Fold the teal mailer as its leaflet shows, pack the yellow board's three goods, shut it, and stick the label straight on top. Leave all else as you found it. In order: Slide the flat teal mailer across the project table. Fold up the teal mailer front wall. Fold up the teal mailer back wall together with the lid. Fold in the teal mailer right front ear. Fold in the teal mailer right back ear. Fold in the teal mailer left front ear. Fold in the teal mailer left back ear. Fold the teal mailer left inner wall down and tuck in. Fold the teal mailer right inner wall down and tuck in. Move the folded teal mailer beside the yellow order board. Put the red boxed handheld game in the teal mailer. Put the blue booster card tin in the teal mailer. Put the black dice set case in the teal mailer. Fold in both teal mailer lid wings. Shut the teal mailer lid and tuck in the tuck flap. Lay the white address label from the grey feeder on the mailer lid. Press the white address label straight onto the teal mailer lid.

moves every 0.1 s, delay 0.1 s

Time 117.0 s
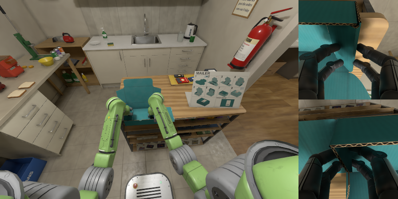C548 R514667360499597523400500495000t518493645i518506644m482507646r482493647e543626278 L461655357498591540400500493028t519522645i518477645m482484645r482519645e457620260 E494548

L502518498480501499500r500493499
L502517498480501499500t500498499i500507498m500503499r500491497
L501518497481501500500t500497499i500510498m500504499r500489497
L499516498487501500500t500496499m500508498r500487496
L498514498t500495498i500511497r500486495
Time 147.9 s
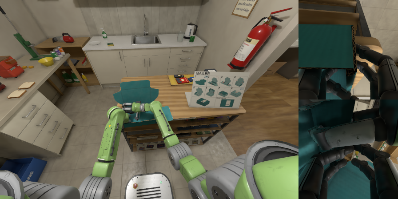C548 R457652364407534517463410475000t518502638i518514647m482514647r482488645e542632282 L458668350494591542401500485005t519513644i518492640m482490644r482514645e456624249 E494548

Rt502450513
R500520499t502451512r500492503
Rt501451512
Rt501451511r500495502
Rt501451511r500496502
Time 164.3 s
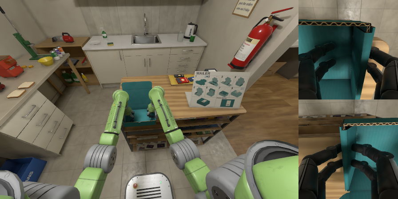C548 R514659357497599511400499490011t518485644i518513641m482511642r482485643e542615280 L461667353496600504400497491050t518533646i518467646m482467647r482533647e458613274 E494548

hold
R500502500499500498500
R499502500500500498500
R497505499503500499500t500524487i500476487m500467479r500536478
R497508498507500500500t500523488i500478488m500468480r500535479
R497512498510500500500t500518491i500485494m500475486r500530485
R497516498511500500500t500515493i500491498m500480490r500525488
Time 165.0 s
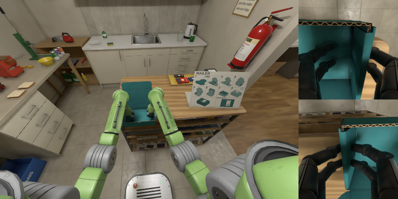C548 R513660357497598519400499491012t518485644i518513640m482511642r482485644e543619276 L461667353496600504400496491049t518533646i518468646m482467647r482533647e458613275 E494548

R496519498512500500500t500513494i500493499m500482491r500523489
R496520498512500500500t500512495i500494499m500484492r500522490
R497520498509499500500t500522490i500481492m500472484r500534481
R499519498t500526487i500475488m500468480r500539476
R500519499t501526486i500474487m500467479r500539475 Li500475502
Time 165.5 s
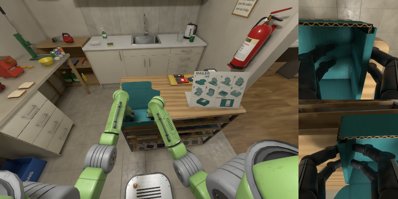C548 R513661357496592538400500490014t518484643i518515641m482510642r482484644e546625267 L461667353496600504401496491049t518533646i518468646m482467647r482533647e458614275 E494548

R501519499m500467478
R502519499r500539475
R502518499
R502518499
hold
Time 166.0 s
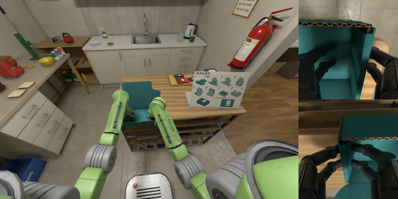C548 R514661357495592538401499490013t519485643i518515641m482510642r482485644e547625267 L461667353496600504401496491050t518533646i518467646m482467647r482533647e458613275 E494548

hold
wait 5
R501513499t500513495i500486495m500482491r500522490
R501509499t500499500i500499500m500499500r500501500
R500506499i500501500m500501500r500499500
R499504499t500499500i500501500m500501500r500499500
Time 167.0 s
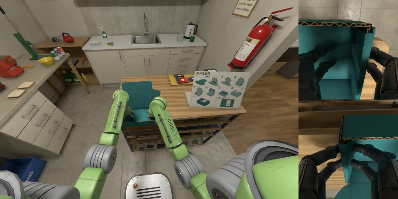C548 R514661357496593537401499490016t518483643i518516641m482512642r482483645e547625266 L461667353496600504400497491050t518533646i518467646m482467647r482533647e458613274 E494548

R499501500
R499500500
R498500500
R498501500t500502499r500503499
R498501500
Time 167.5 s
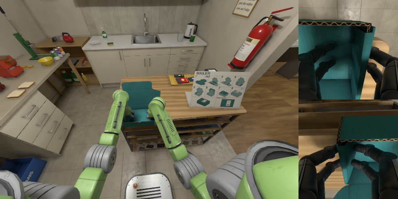C548 R513661356496593537400500490020t518481644i518517641m482513642r482481645e546624266 L461667353496600504400497491050t518533646i518467646m482467647r482533647e458613274 E494548

R497502500t500497502i500506505m500505503r500501500
R497505500t500503501i500497503m500496501r500510498 Li500476502
R498507500t500511497i500486497m500486495r500520493
R498509501t500515494i500478491m500480491r500524490
R497510501t500508497i500490496m500491496r500516494
